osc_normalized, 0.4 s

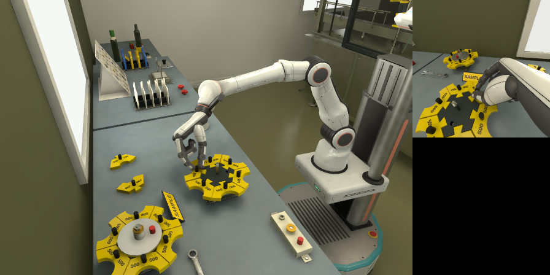R 761 150 94, -6 64 -76, 99 12 2, 0, tips 31 53 178, 31 83 175, 8 57 91, -14 53 83, -30 53 77. Camera 894 895 700, -19 -82 -55, -97 24 -3

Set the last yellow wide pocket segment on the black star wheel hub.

[-0.002, -0.002, -0.041, 0.000, 0.000, 0.000, 1.00, 0.000, 0.000, 0.000, 0.000, 0.000, 0.000, 0.000, 0.000, 0.000, 0.000, 0.000, 0.000, 0.000, 0.000, 0.000]
